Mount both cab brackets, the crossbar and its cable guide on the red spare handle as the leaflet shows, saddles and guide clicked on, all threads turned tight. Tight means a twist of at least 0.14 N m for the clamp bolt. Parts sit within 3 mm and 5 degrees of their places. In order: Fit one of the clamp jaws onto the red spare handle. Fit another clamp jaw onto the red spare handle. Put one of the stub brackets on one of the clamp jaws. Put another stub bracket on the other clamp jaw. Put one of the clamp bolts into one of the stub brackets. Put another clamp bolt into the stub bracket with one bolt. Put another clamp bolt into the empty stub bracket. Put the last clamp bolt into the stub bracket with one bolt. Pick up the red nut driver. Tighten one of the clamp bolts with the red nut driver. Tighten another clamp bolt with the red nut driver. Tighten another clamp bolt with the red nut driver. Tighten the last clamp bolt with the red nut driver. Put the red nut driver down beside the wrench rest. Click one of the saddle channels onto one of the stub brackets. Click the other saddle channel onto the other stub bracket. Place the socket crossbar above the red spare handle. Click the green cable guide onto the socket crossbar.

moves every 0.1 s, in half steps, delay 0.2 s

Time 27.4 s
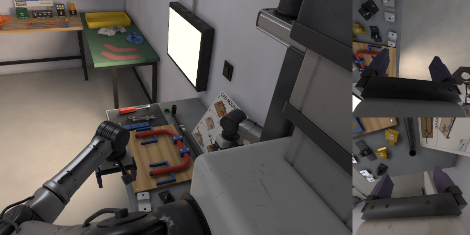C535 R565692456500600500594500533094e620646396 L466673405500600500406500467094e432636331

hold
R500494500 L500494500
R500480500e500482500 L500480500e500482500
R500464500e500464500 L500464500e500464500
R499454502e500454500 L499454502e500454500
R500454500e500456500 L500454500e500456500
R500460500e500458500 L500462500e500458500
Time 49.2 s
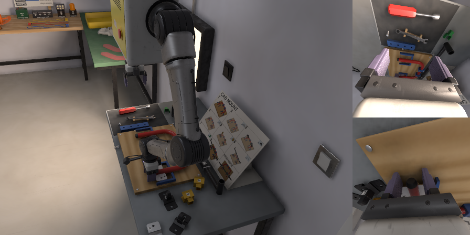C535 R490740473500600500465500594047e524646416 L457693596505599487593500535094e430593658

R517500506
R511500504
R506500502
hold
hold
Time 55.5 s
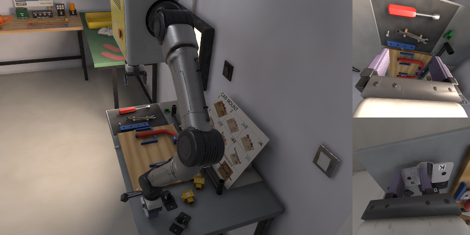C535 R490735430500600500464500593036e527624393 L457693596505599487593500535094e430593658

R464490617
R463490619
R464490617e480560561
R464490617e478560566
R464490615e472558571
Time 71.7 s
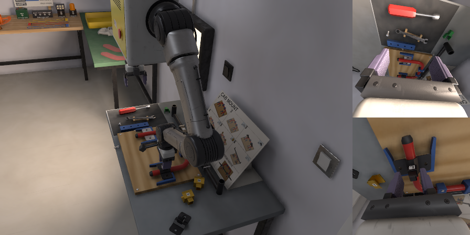C535 R505722473500600500473500596040e533638409 L457693597505599487593500535094e430593658

R531500392500544500500
R533512380500548500500
R536518379500550500500
R536520377500552500500
R536520379500550500500
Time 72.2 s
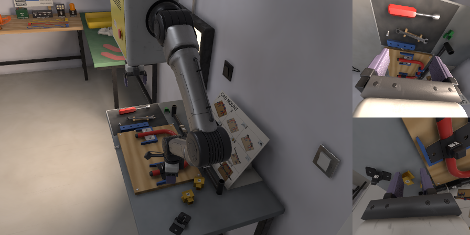C535 R514724443500600500515500599040e533620392 L457693597505599487593500535094e430593658

R531518386500546500500
R528516400500542500500
R521512425500532500500
R515508452500520500500
R506504477498510499500
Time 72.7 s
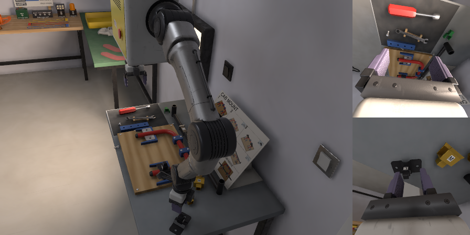C535 R522728419500600500549500587040e532608384 L457693596505599487593500535094e430593658

hold
R500500500500500500500
hold
hold
hold
R499506502
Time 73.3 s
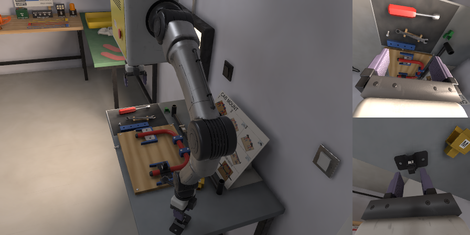C535 R522728416500600500553500585040e532607384 L457693596505599487593500535094e430593658

R499514502
R499522502
R500528500500498500500
R501534503
R501536503
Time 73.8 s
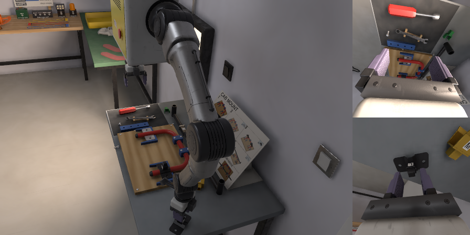C535 R522733416500600500552500586040e531611385 L457693596505599487593500535094e430593658

R499530502
R498524499
R501516498
R500510500
hold
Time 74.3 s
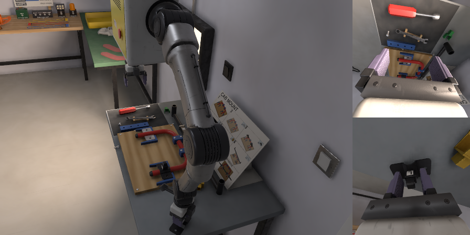C535 R523740416500600500552500586040e530617389 L457693597505599487593500535094e430593658

hold
R500500500501500498460
hold
R500500500500500500500
R502500501
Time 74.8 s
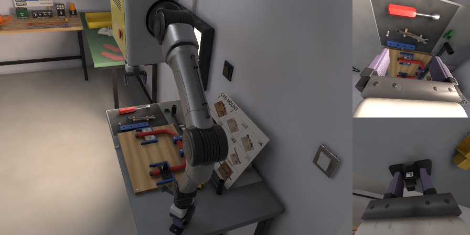C535 R522741416500600500552500586038e529618389 L457693596505599487594500535094e430593658

hold
hold
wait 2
R499492502
R497482508
R492468521500496500500
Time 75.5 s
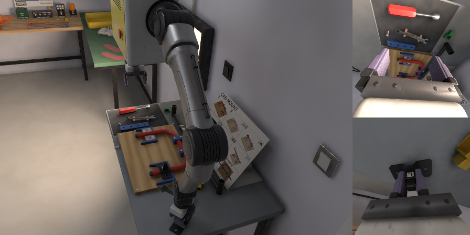C535 R523740416500600500552500586022e529617389 L457693597505599487593500535094e430593658

R487456542500490500500
R477448568500486500500
R471446592500482500500
R466448605500478500500
R464450610500478500500
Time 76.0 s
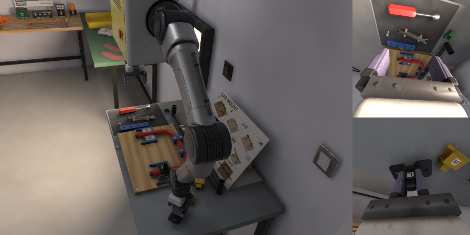C535 R519730427500600500545500589022e531614387 L457693596505599487594500535094e430593658

R464454610502478501500
R464456610502478501500
R464462615500478500500e497562548
R462472616500476500500
R463484619500476500500
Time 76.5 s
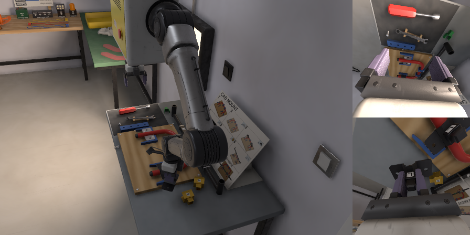C535 R509717457500600500525500597022e530626395 L457693596505599487594500535094e430593658

R461492618500476500500
R460500620500476500500
R460506620500476500500
R461514618502476501500
R462518616502478501500
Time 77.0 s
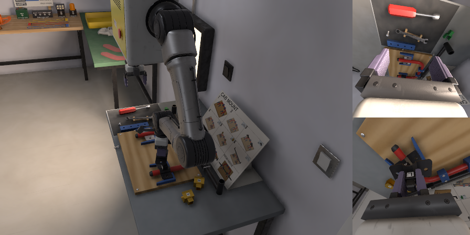C535 R498715489501600500503500600022e525647419 L457693596505599487594500535094e430593658

R464520617500478500500
R462520620500476500500
R462522620500476500500
R462522616502476501500
R465522602502480501500
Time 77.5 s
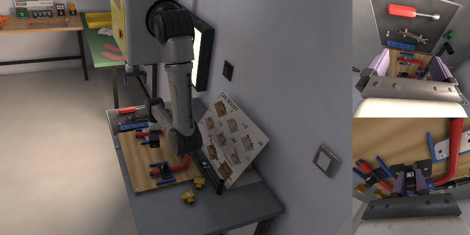C535 R487720521501600500481500598022e519660450 L457693597505599487593500535094e430593658

R474520584500484500500
R482518555500488500500
R489512530
R497506509
hold
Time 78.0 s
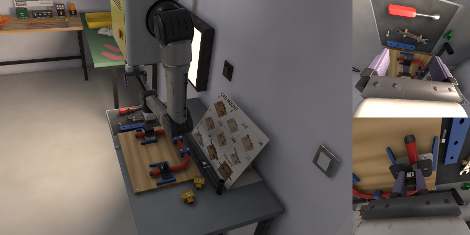C535 R480726543501600500466500594022e513661471 L457693597505599487594500535094e430593658

R500500500500498500500
R500500500
hold
hold
R501502498
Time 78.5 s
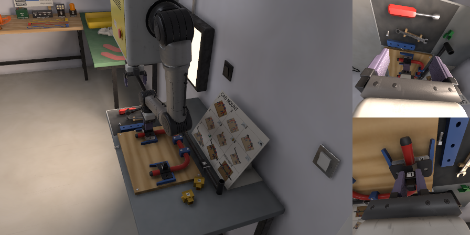C535 R479727544501600500465500594022e513661472 L457693597505599487593500535094e430593658

R501508498
R502514501499500502500
R502518501
R502518501
R500514500
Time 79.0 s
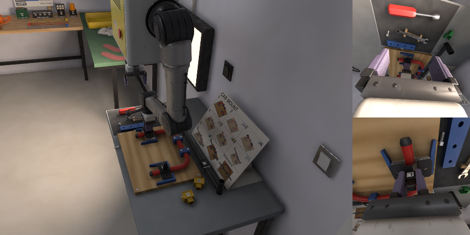C535 R480730543500600500465500594022e513661472 L457693597505599487594500535094e430593658

R500510500
hold
R500502500
hold
hold
R500502500500500500518
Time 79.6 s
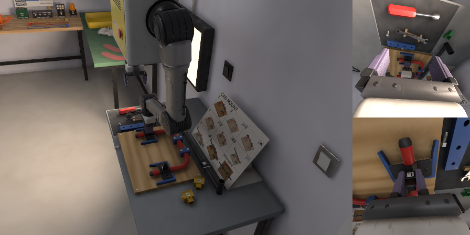C535 R480732543500600500465500594022e513661473 L457693596505599487593500535094e430593658

hold
hold
hold
hold
hold
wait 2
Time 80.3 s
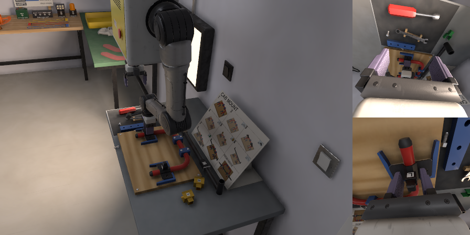C535 R480732543500600500465500594040e513661473 L457693596505599487593500535094e430593658

R500492500 L494510493502502501460
R500482500 L487524484502506501460
R502468494 L476544472504510499460
R505456487500502500500 L467560462506514500500
R513450464500508500500 L458574453508516501460
R522450440500512500500 L453582447508518501460
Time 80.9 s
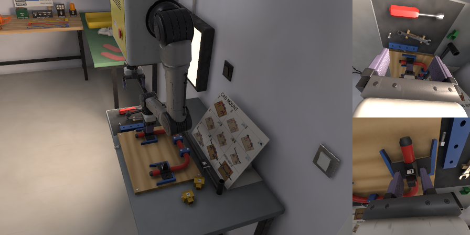C535 R480727543500600500465500594040e514661470 L454700592504599489595500530084e429603654

R532456414498516499500 L452586446508520501460
R538464395498520499500 L453586447509520503460
R542472385500524500500 L456578452509518503500
R543474382500524500500 L463566457506516502500
R543474382500524500500 L472548471504512501500
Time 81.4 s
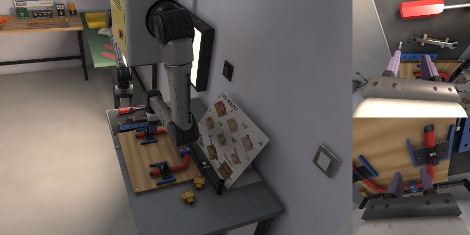C535 R489714520500600500481500598040e522658445 L440724577501600498599500512035e425625638

R545474382498524499500 L483530483504506501500
R546474380498524499500 L492514493
R543474382500524500500 L497504497
R545474382500524500500
R544474384500524500500
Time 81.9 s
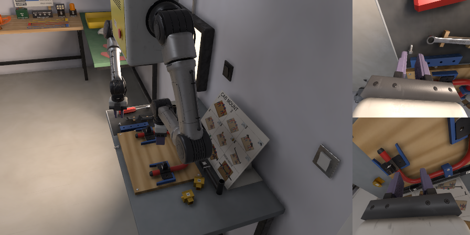C535 R500708491500600500501500600040e529643413 L436732573500600500600500506022e425631632

R543472384500524500500
R543472384500524500500
R540476391500522500500
R536478407500520500500 L500500500500502500500
R525484431500514500500
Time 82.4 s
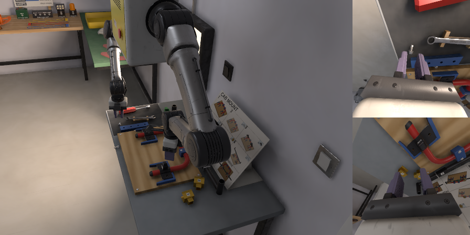C535 R513700457500600500525500597040e534615389 L436732572500600500600500506022e425631632

R516490455498508499500
R508496479500504500500
R502498494500502500500
hold
hold
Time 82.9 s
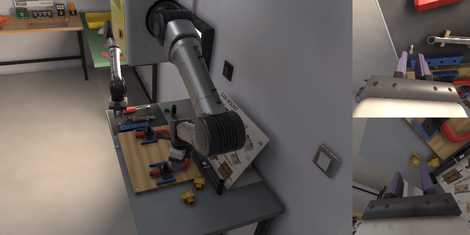C535 R517697446500600500533500594040e536603383 L436732572500600500600500505022e425631632

L500506500
L502514501
L502524501500502500500
L502534501500504500500
L499538502
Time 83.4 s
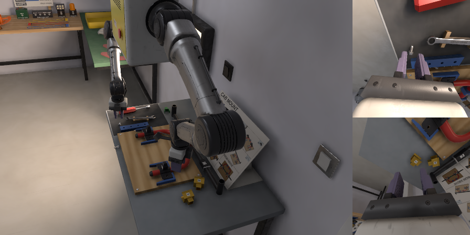C535 R517697447500600500533500595040e536603383 L436735573500600500600500504022e425632631

L499538502500502500500
L500534500
L500526500e512516490
L500516500
L502510501
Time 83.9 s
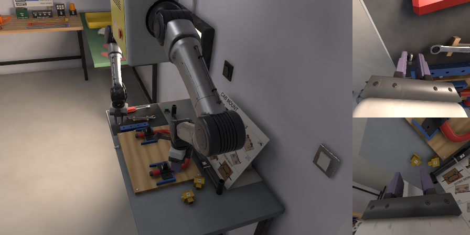C535 R517697446500600500533500595040e536603383 L436744573500600500600500503022e427637626

hold
L500502500
L500500500500500500478
hold
hold
hold
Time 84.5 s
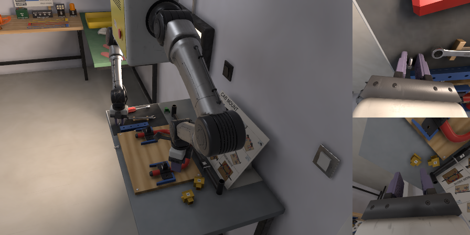C535 R517697447500600500533500595040e536603383 L436746573500600500600500503022e428638626

hold
hold
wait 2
L500492500
L501482496
L508470484
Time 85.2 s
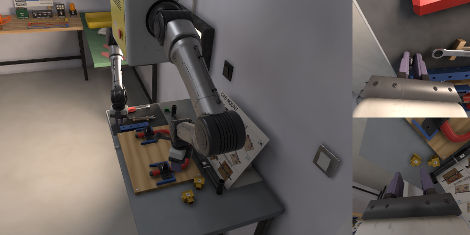C535 R517697446500600500533500595040e536603383 L436745573500600500600500503013e428637626

L517462464
L529460438
L539466416500498500500
L550474399
L552480391500498500500
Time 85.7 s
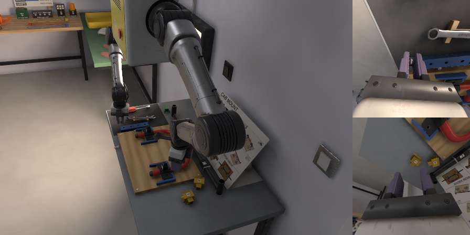C535 R517697447500600500533500595040e536603383 L441737563500600500600500503013e428639623

L555484390
L552490391500498500500e528548419
L549498401e532544418
L542508413500498500500e528534423
L529512438e521524442
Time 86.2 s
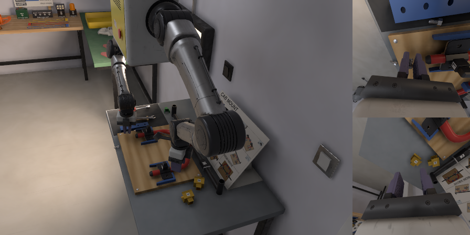C535 R517697447500600500533500595040e536603383 L455732534500600500600500505013e434652603

L519512460e516516461
L509508482
hold
hold
hold
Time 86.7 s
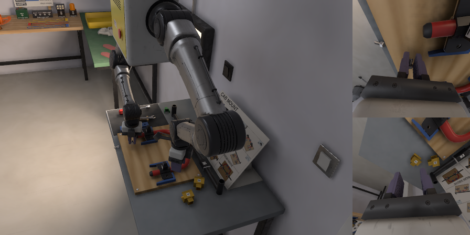C535 R517697446500600500533500595040e536603383 L461735522500600500600500505013e438656593

hold
L500504500
L499510502
L500516500
L500520500
L500520500
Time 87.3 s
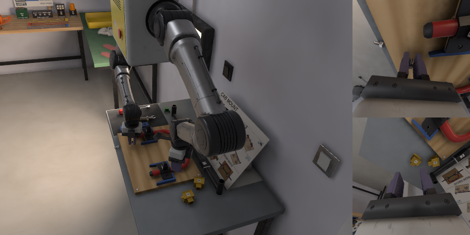C535 R517697447500600500533500595040e536603383 L461736522500600500600500505013e438656593

L499518502
L499512502
L500506500499500497500
L501504498
L500502500500500500500
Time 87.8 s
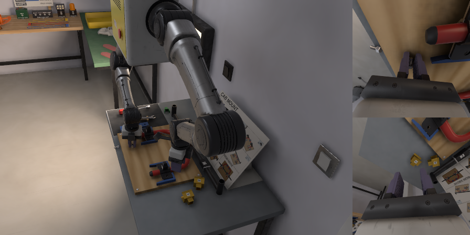C535 R517697446500600500533500595040e536603383 L461741522500600500600500505013e439657592

hold
hold
L500500500500500500510
L500500500500500500509
hold
hold
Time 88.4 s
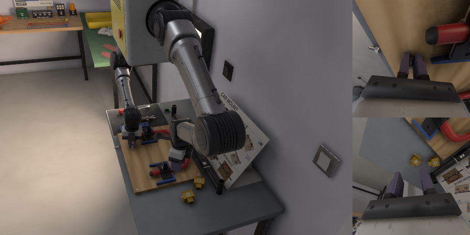C535 R517697447500600500533500595040e536603383 L461741522500600500600500505013e439657592

hold
hold
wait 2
R490508511506490500485 L500492500
R477516528515476501500 L499484502
R456528550524456498500 L497472509
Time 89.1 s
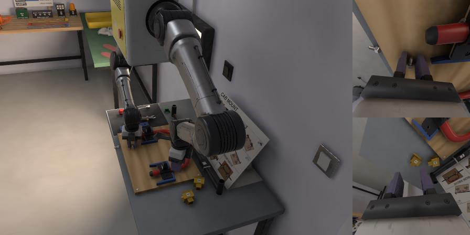C535 R516698448500600503528497596040e536603383 L461740522500600500600500505022e439657592

R441538568534440493500 L492460521
R427546582543428486500 L484450543
R420548590547422481500 L479446563
R417548593548422473500 L472446583
R420548592548426467500 L467446596
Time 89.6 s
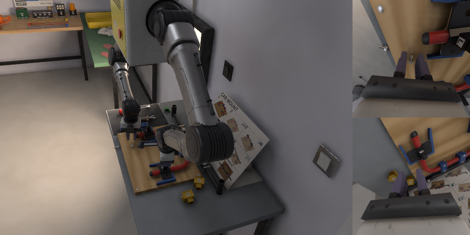C535 R498710468498593538466464587025e530618389 L458728533500600499600500505022e434652603

R418548591549430460500 L465444602e476438602
R420546590549434454500 L467446603e481430599
R427540578542444454500e435560551 L471452592e484432586
R436536564537454458500e463556559 L472458577
R446534561535460457500e496560575 L476460572
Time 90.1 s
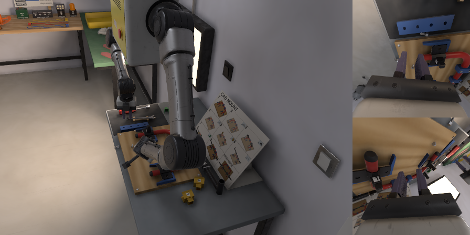C535 R478721489497572569415461536025e514637402 L449715556500600500600500505022e427636628

R446534567539462452500e492562586 L473454586
R442532570539464451500 L466450598
R448524554530474460500 L466450594
R469514531518484475500 L474456578
R488506510509492488500 L482470555
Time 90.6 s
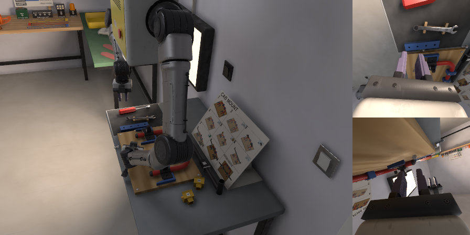C535 R463730507495546589400497497025e509652423 L441701582500600500600500505022e425613647

L490482534
L496492516
hold
L500500500
hold
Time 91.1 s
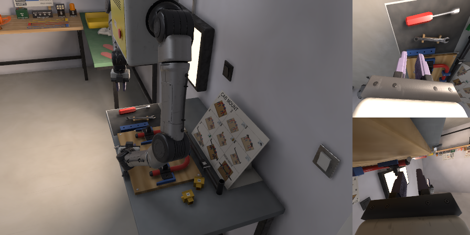C535 R462730507495544590400500494025e508653426 L438697588500600500600500505022e425602652

hold
R500504506
R501508515
R501514526
R500518534500498500500
R501520539
R501518539
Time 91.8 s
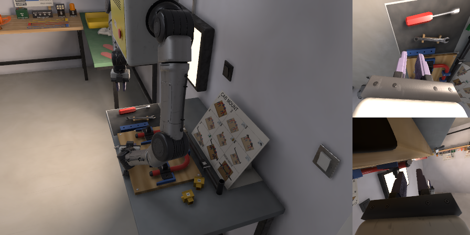C535 R462733513494544590400500493025e507655431 L438697588500600500600500505022e425602652

R499516532
R497512525
R499508519
R500506511
hold
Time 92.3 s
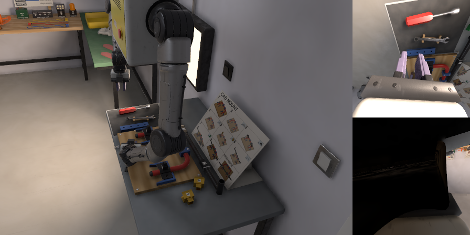C535 R462737520494544590400500493025e506658439 L438697588500600500600500505022e425602652

hold
R500500500498500499475
hold
hold
hold
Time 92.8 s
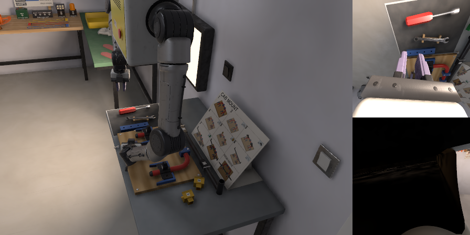C535 R462737521494545589400500493025e505658439 L438697588500600500600500505022e425602652

hold
hold
hold
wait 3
R501494498
R503486497499502504500
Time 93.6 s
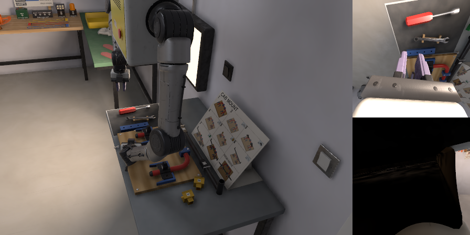C535 R462737521494544589400500493013e505658439 L438697588500600500600500505022e425602652

R511476487494506517500
R520472475488514532500
R534472459480524548500
R542472449474534561500
R546474449471538562500
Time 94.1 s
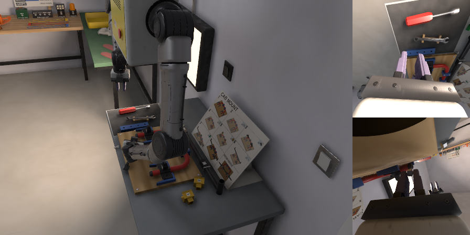C535 R466731516492551585403477505013e509654428 L438697588500600500600500505022e425602652

R543478452471538557500
R543480452471540555500
R546478449471546557500
R550476444468552559500
R552476440463558559500
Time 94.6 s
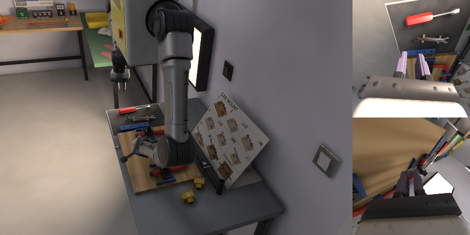C535 R480724500489570570443437554013e516644411 L439697588500600500600500505022e425602652

R553476436462562558500
R553476436460564556500
R553478436460568551500
R553482436458572546500
R553490436459572542500
